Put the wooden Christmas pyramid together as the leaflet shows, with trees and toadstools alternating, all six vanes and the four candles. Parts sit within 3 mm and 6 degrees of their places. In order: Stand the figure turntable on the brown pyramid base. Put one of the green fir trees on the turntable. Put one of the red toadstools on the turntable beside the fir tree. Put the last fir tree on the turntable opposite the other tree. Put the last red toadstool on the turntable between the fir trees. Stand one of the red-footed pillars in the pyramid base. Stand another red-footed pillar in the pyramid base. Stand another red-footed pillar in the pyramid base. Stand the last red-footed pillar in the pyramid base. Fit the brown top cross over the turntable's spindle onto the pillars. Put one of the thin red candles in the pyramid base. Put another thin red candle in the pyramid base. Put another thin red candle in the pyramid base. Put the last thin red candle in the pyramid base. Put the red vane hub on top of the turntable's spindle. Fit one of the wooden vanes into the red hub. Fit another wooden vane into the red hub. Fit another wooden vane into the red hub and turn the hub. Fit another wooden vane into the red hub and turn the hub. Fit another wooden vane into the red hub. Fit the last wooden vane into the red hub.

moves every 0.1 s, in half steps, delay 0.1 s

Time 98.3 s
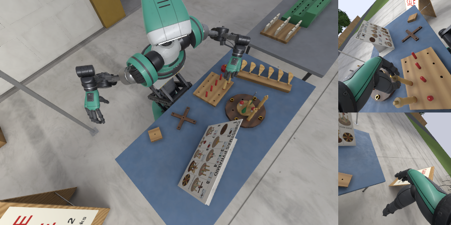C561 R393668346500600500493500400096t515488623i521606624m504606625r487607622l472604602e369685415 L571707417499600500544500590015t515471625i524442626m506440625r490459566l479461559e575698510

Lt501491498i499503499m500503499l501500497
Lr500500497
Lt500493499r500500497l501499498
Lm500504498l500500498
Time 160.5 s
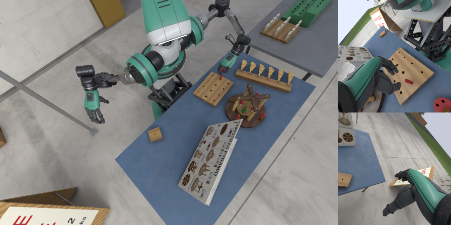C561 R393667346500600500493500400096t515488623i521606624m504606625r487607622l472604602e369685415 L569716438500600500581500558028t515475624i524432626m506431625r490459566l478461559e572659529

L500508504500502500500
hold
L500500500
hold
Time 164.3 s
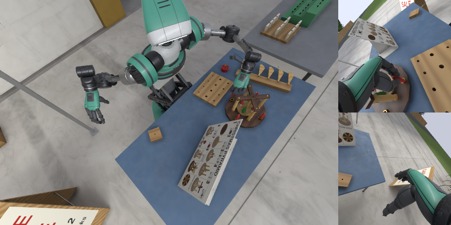C561 R393668346500600500493500400096t515488623i521606624m504606625r487607622l472604602e369685415 L579716393499600503552498585005t515465624i524446626m506443625r490457556l478459551e586686492

L503510495
L501504498
hold
hold
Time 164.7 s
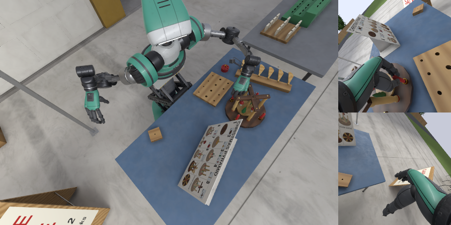C561 R393667346500600500493500400096t515488623i521606624m504606625r487607622l472604602e369685415 L579719391499600502550499587005t515465624i524446626m506443625r490457556l478459551e586688490

L500500500
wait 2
L500502500
L502504501497500501500
L502506501497500503500
L502506501
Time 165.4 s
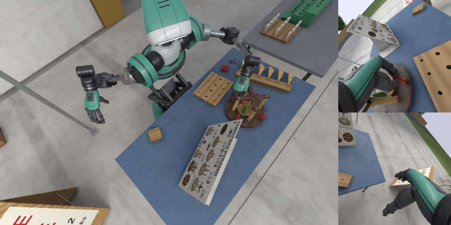C561 R393668346500600500493500400096t515488623i521606624m504606625r487607622l472604602e369685415 L579719391499600501550499587005t515465624i524446626m506443625r490457556l478459551e585688490

L500508500
L500510500
L500512500
L500512500
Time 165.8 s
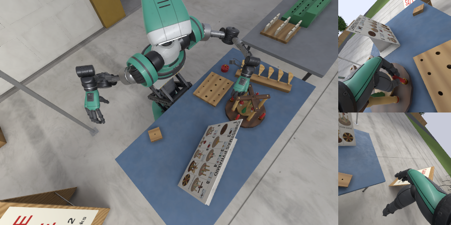C561 R393668346500600500493500400096t515488623i521606624m504606625r487607622l472604602e369685415 L579721391498600500550501587005t515465624i524446626m506443625r490457556l478459551e585689491

L499512502
L499512502
L500510500
L500506500
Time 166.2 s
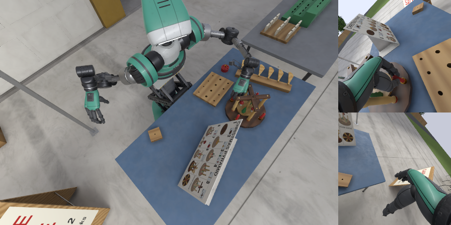C561 R393668346500600500493500400096t515488623i521606624m504606625r487607622l472604602e369685415 L579723391498600500550501587005t515465624i524446626m506443625r490457556l478459551e585689492

L500504500
hold
hold
hold
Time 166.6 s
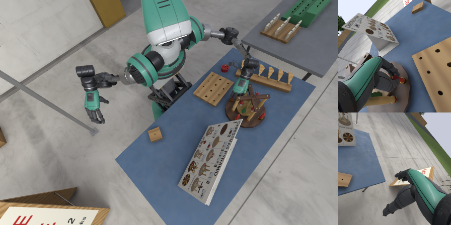C561 R393667346500600500493500400096t515488623i521606624m504606625r487607622l472604602e369685415 L579725391498600500550501587005t515465624i524446626m506443625r490457556l478459551e585690492

L500498500500502500500t500494499i499504499m500503499
Lt500499500i500501500m500501500
L500500500500502500500t500501500i500499500m500499500
Li500498500m500498500
Lt500502500i500498500m500498500
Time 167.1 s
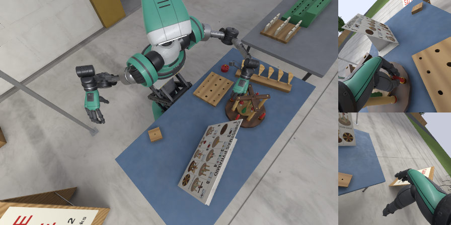C561 R393668346500600500493500400096t515488623i521606624m504606625r487607622l472604602e369685415 L579724391498600500551501586007t515466625i524445626m506442626r490457556l478459551e585690491

Lt500502500i500497500m500497500
Lt500506500i500491500m500494500r500501502l500501502
Lt500504500r500503503l501503503
Lr500502506l501502505
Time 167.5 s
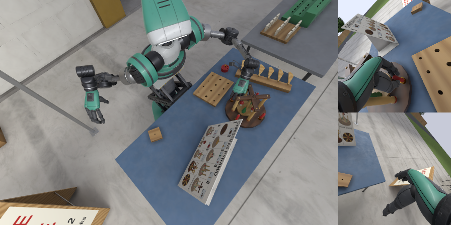C561 R393668346500600500493500400096t515488623i521606624m504606625r487607622l472604602e369685415 L579725391498600501551500586015t514469624i524440626m506438625r490458557l478459552e585690491

L500498500t501499500i500500499m500501500
L500484500t501504500i500496499m500496500r500500503l500500503
L500464500t500510500i500490500m500490500r500500502e506484496
L498452508t500515500i500485500m500485500r500500502l500500502e507478503
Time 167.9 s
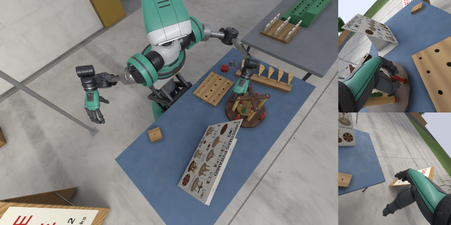C561 R393668346500600500493500400096t515488623i521606624m504606625r487607622l472604602e369685415 L579724391498600501551500586022t515472624i524435625m506435625r490460563l479461557e585690491

L497454521t500517500i500483500m500483500r500500502
L496464551t500517500i500483500m500483500r500500502l500500502
L494476585t500512500
L494490609
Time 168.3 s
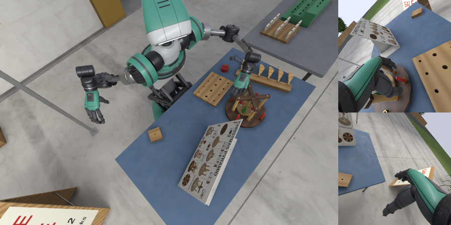C561 R393668346500600500493500400096t515488623i521606624m504606625r487607622l472604602e369685415 L579715395498600500551501586062t515491625i524414626m506414626r490460565l478461559e586685495

L494498618
L497504617
L501510617
L504514616502500501500
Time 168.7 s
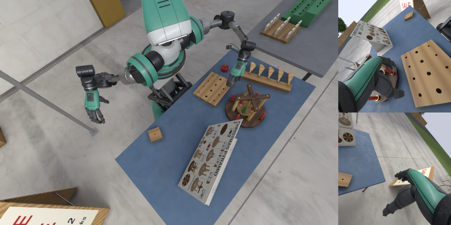C561 R393667346500600500493500400096t515488623i521606624m504606625r487607622l472604602e369685415 L578714417499600500551501586074t515498625i524409626m506409626r490460566l478461560e579673518

L507518618e423376577
L510520617501500498500e420396560
L511524615
L512530613
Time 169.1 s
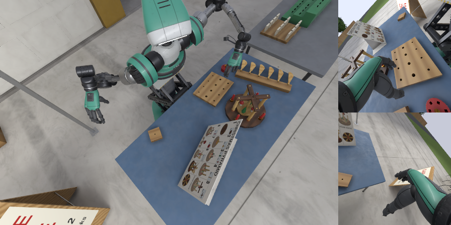C561 R393667346500600500493500400096t515488623i521606624m504606625r487607622l472604602e369685415 L579718444500600500551500586074t515498625i524409626m506409626r490460566l478461560e560645537

L512544609
L511554591
L508564563
L505554537
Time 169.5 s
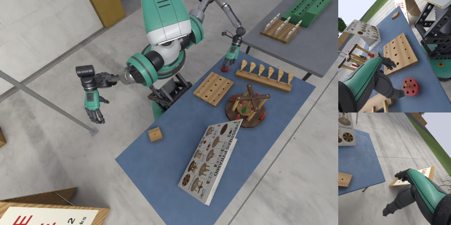C561 R393668346500600500493500400096t515488623i521606624m504606625r487607622l472604602e369685415 L581725462499600500551501586074t515498625i524409626m506409626r490460566l478461560e552640541

L503534517
L501512507
hold
hold
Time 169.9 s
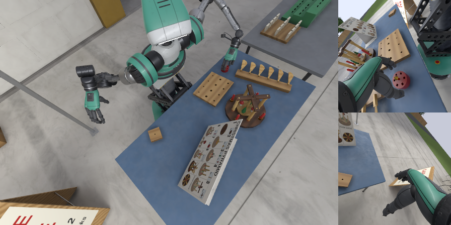C561 R393667346500600500493500400096t515488623i521606624m504606625r487607622l472604602e369685415 L581733467499600500551500586074t515498625i524409626m506409626r490460566l478461560e553641541

hold
hold
L501514498501502498500t500497500i500503500m500503500
L501526498t500496500i500504500m500505500
L501534498t500496500i500505500m500505500
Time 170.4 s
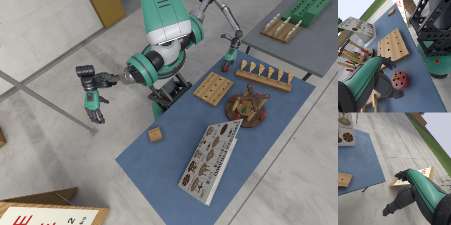C561 R393668346500600500493500400096t515488623i521606624m504606625r487607622l472604602e369685415 L582735467500600501552499585071t515496625i524411625m506410626r490460566l478461560e553641541

L500532500t500496500i500505500m500505500
L499520502t500496500i500505500m500505500
L500508500t500496500i500505500m500505500
Lt500496500i500505500m500505500
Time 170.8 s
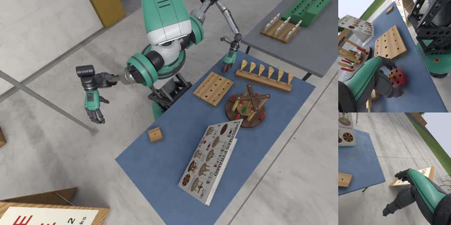C561 R393667346500600500493500400096t515488623i521606624m504606625r487607622l472604602e369685415 L582740467500600501552499585059t515492625i524417625m506417626r490460566l478461560e556644540

Lt500496500i500505500m500505500
Lt500501500i500505500m500505500
Lt500497500i499501500m500501500
Lt500490500i499502500m500503499r500500498l501499498
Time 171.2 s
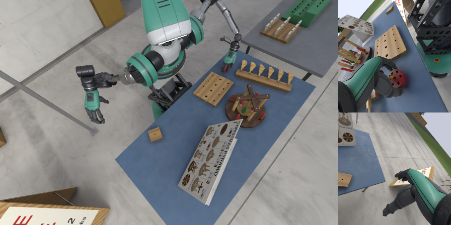C561 R393667346500600500493500400096t515488623i521606624m504606625r487607622l472604602e369685415 L582740467500600501552499585055t515491625i524421626m506422626r490460566l478461560e556644540

Lt501483498i499504499m500504498r500500497
Li500506499m500506498r500500497l501499497
Lt501485498i500509499m500509498r500500497
Lr500500497l500500498
L500488496i499509499r500500497l500500498
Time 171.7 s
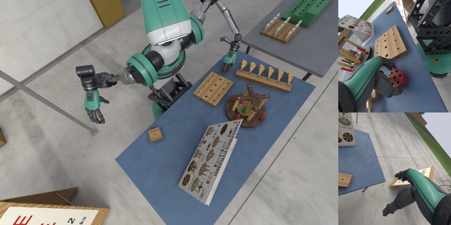C561 R393667346500600500493500400096t515488623i521606624m504606625r487607622l472604602e369685415 L582740467500600501552499585052t515488624i524420625m506420625r490460562l479460556e556644540

L501470487500498500500r500500497l500500498
L504450467500494500500
L505434441500490500500r500499497l500499498
L507424422500486500500
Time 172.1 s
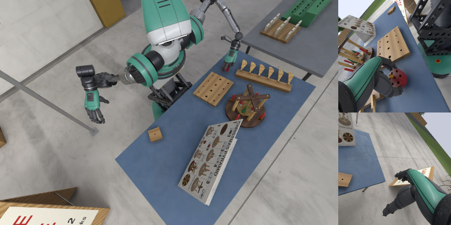C561 R393667346500600500493500400096t515488623i521606624m504606625r487607622l472604602e369685415 L582735464500600501551499586052t515488624i524421625m506421625r490460559l479460554e555643540

L507422413500484500500
L509424409500482500500r500499499l500499498
L510426408500482500500
L510428408498482499500
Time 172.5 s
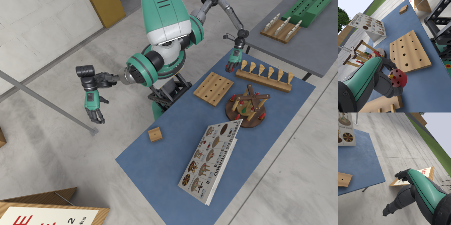C561 R393668346500600500493500400096t515488623i521606624m504606625r487607622l472604602e369685415 L584718445500600502540498592052t515488624i524421625m506421625r490459557l478458551e562647536

L510430408498480499500r499498499
L510430406498480499500
L512432407500480500500
L513434405499480502500
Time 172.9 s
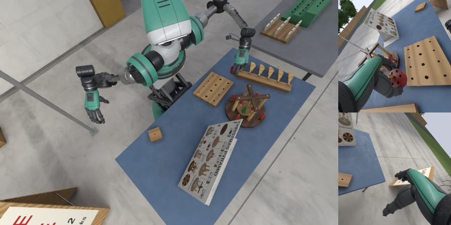C561 R393667346500600500493500400096t515488623i521606624m504606625r487607622l472604602e369685415 L586705429501600501529498596052t515488624i524421625m506421625r490457556l478458551e571656530

L515438401499480502500
L516440397498482499500
L517444396499482497500
L517448396501482498500
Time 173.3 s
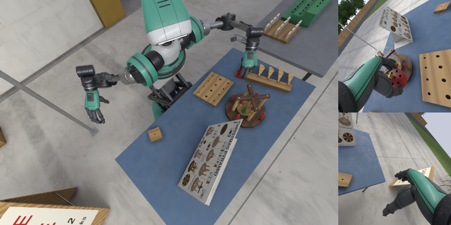C561 R393667346500600500493500400096t515488623i521606624m504606625r487607622l472604602e369685415 L590692407499600501514499599052t515488624i524421625m506421625r490457556l478458551e586679501

L520452395501484498500
L523456394501486498500
L523462392499488497500
L521476406499490497500
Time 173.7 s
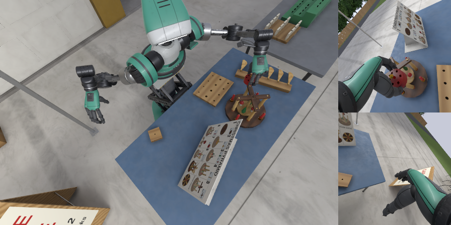C561 R393667346500600500493500400096t515488623i521606624m504606625r487607622l472604602e369685415 L594682385499600502503498600052t515488624i524421625m506421625r490457556l478458551e589678476

L517498431
L510510459
L507512479
L504506491
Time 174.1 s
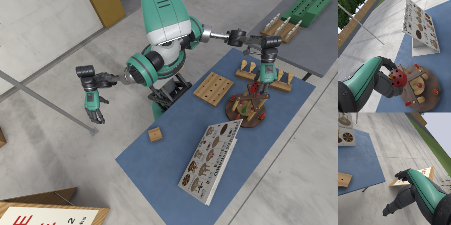C561 R393668346500600500493500400096t515488623i521606624m504606625r487607622l472604602e369685415 L597681373500600502500498600052t515488624i524421625m506421625r490457556l478458551e588676466

hold
L501500498
hold
hold
hold
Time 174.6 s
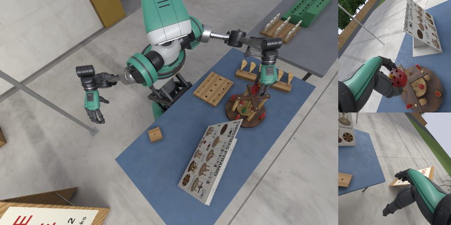C561 R393668346500600500493500400096t515488623i521606624m504606625r487607622l472604602e369685415 L597682372500600501500499600052t515488624i524421625m506421625r490457556l478458551e588676466

L500502500
L500506500497500501500
L502508501
L502508501
L500508500t499485498
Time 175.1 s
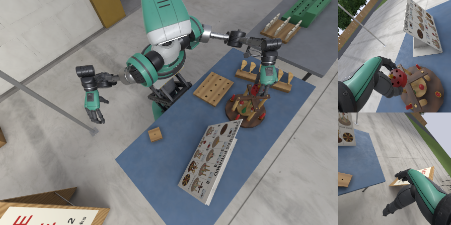C561 R393667346500600500493500400096t515488623i521606624m504606625r487607622l472604602e369685415 L598683372500600500500500600052t515488624i524421625m506421625r490457556l478458551e588677467

L498510499
L500510500
L500512500
L500512500t501484499m500508499
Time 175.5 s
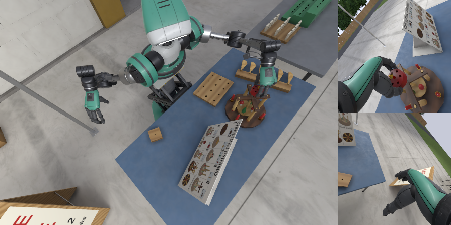C561 R393668346500600500493500400096t515488623i521606624m504606625r487607622l472604602e369685415 L598686372500600500500500600052t514489624i524421625m506421625r490457556l478458551e587678467

L500512500
L500510500
L500510500
L500508500
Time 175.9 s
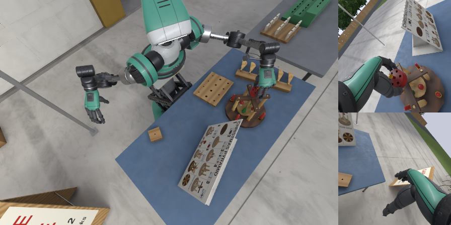C561 R393668346500600500493500400096t515488623i521606624m504606625r487607622l472604602e369685415 L598688371500600500500500600052t514489624i524421625m506421626r490457556l478458551e587679468

hold
Lt502484498
hold
hold
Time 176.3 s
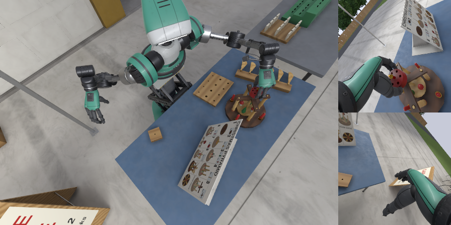C561 R393668346500600500493500400096t515488623i521606624m504606625r487607622l472604602e369685415 L598689371500600500500500600052t515488624i524421625m506421626r490457556l478458551e587680468

Lt501491500i499505500m500505499
Lt500498500i500501500m500501500
Lt499501500i500499500m500499500
Lt499501500i500498500m500498500
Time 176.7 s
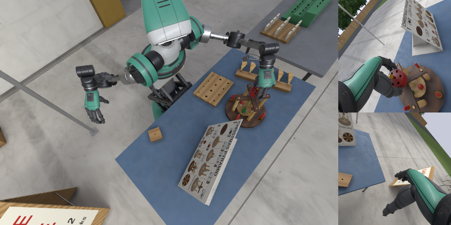C561 R393668346500600500493500400096t515488623i521606624m504606625r487607622l472604602e369685415 L598689371500600500500500600054t515490625i524421626m506421626r490457556l478458551e587680468

Lt500501500i500498500m500498500
Lt500502500i500497500m500497500
Lt500505500i500493500m500493500r500502502l500501502
Lr500501504l500501503
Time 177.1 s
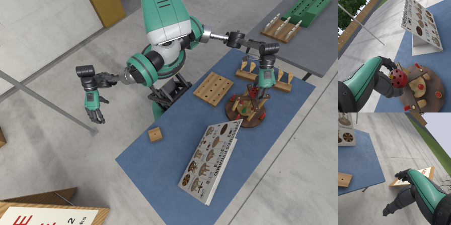C561 R393668346500600500493500400096t515488623i521606624m504606625r487607622l472604602e369685415 L598689371500600500500500600059t514492625i524417626m506418626r490457556l478458551e587680468

Lt500501500r500502507l501502506
Ll501501504
L500496500t501499500r500500504l500500503
L499482502r500500502l500500502
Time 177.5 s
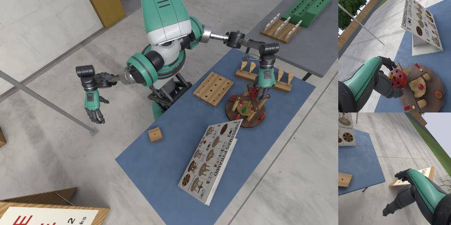C561 R393668346500600500493500400096t515488623i521606624m504606625r487607622l472604602e369685415 L598689371500600500500500600067t514494625i524412626m506412626r490459563l478460556e587680468

L499470502r500500502
L500464500l501500501
L500470500r500500501l501500501
L498482499r500501501
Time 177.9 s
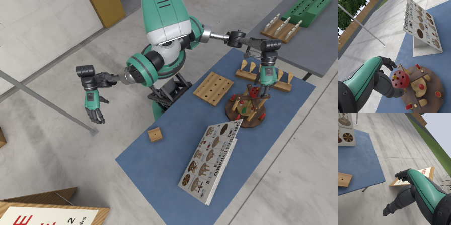C561 R393668346500600500493500400096t515488623i521606624m504606625r487607622l472604602e369685415 L598683372500600500500500600067t515494625i524412626m506412626r490459565l479460558e588677466

hold
Ll500501501
hold
L502498501t500499500i500501500m500502500
L514490513500494500500t500493500i500507500m500507500e505490513
L530482531500488500500t500489500i500512500m500512500
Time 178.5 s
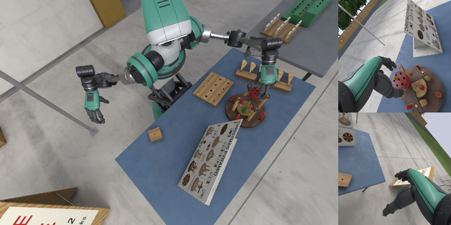C561 R393668346500600500493500400096t515488623i521606624m504606625r487607622l472604602e369685415 L598682371500600500500500600066t515494625i524412626m506413626r490460566l478461560e588676466

L551486557499478502500t500489500i500512500m500512500
L567502575501470503500t500490500i499512500m500513500
L573522586501462503500t500490500i499506500m500506500
L569536589499458502500t500492500i500506500m500505500
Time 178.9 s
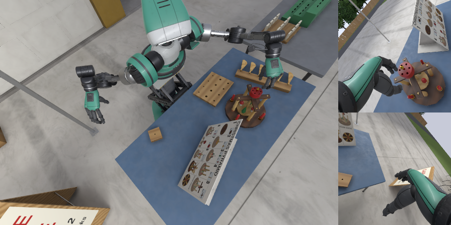C561 R393668346500600500493500400096t515488623i521606624m504606625r487607622l472604602e369685415 L606680381499600500486500599039t515482625i524427626m506427626r490460566l478461560e589675475

L558550588499456502500t500498499m500504499
L550560587501456503500t500500499i500502500m500502500
L542568585501456503500t500499500e481500599
L539572584501456503500m500499500e476488601
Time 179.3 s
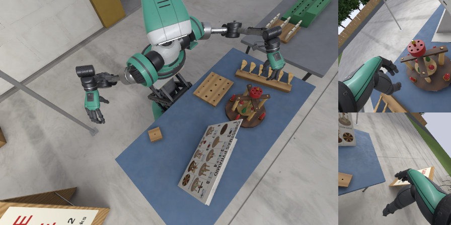C561 R393667346500600500493500400096t515488623i521606624m504606625r487607622l472604602e369685415 L619689399498600499458500591028t515476624i524432626m506433625r490460566l478461560e588678493

L538574586500454500500e472480595
L538574586500456500500
L538572586499458502500
L538570586499460502500
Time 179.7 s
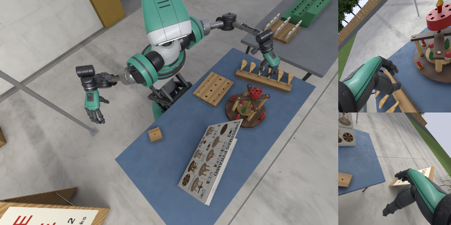C561 R393668346500600500493500400096t515488623i521606624m504606625r487607622l472604602e369686415 L626704416498600498432500573026t515474624i524432626m506432625r490460566l478461560e582675512

L539574584499462502500
L536576580499466502500
L530576569500476500500
L523572555500488500500
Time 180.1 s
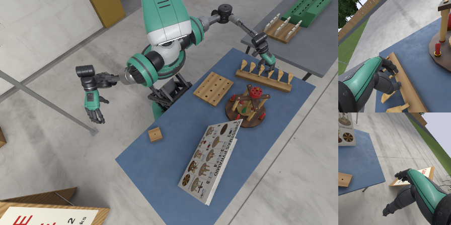C561 R393667346500600500493500400096t515488623i521606624m504606625r487607622l472604602e369685415 L634719433497600497415499553026t515474624i524432626m506432625r490460566l478461560e576668524

L514554533
L508528517500498500500
hold
L500502500
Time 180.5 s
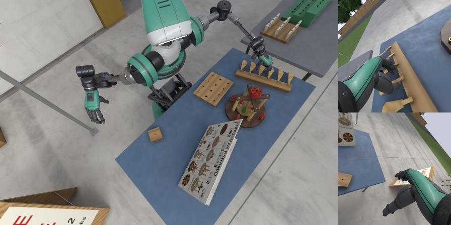C561 R393667346500600500493500400096t515488623i521606624m504606625r487607622l472604602e369685415 L637730441497600496412499548026t515474624i524432626m506432625r490460566l478461560e574665526

hold
hold
hold
L500510500t500496500i500505500m500505500
